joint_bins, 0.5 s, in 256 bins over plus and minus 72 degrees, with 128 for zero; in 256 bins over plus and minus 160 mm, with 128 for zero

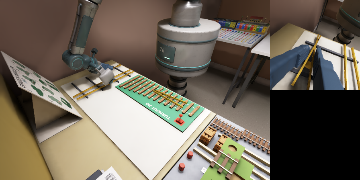R joints 9 76 76 -22 83 -12, 443 -156 709, -80 -25 -54, -30 95 -1, 16. Torso joints 172. Base. Camera 744 575 1126, -43 -67 -60, -83 56 -2

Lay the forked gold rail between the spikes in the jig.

128 122 133 130 129 128 28 128 128 128 128
